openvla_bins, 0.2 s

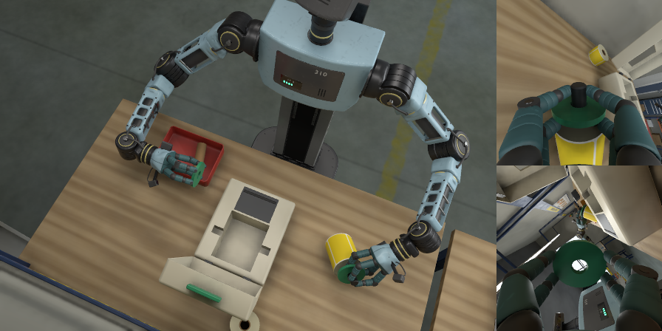R -153 22 1225, 92 36 -14, 21 -14 97, 65, tips 18 -40 131, 19 41 131, -19 39 131, -19 -39 131. L 297 310 1197, -78 54 30, -62 -62 -48, 14, tips 19 14 130, 19 -16 129, -19 -15 129, -19 16 129. Base. Camera 1315, 2 -42 -91

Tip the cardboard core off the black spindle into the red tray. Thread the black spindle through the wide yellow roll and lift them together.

128 128 128 128 128 128 114 128 128 128 128 128 128 128 128 128 128 128 128 129 141 133 159 127 127 0 128 128 128 128 128 128 128 128 128 128 128 128 128 128 128
